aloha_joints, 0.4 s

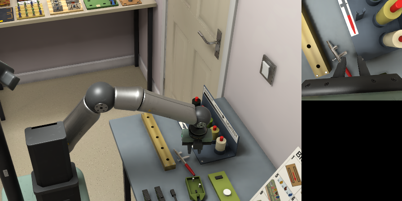R joints 118 28 18 90 4 62 -88, -60 -541 59, 20 -6 -98, -27 -96 1, 28. Torso joints 336. Base. Camera -1084 -27 1241, 74 -24 -63, -30 -95 1
[2.067, 0.493, 0.317, 1.563, 0.071, 1.089, -1.544, 0.25, 0.336, 0.000, 0.000, 0.000]

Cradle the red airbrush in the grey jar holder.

[2.042, 0.441, 0.326, 1.682, -0.123, 1.048, -1.804, 0.25, 0.336, 0.000, 0.000, 0.000]
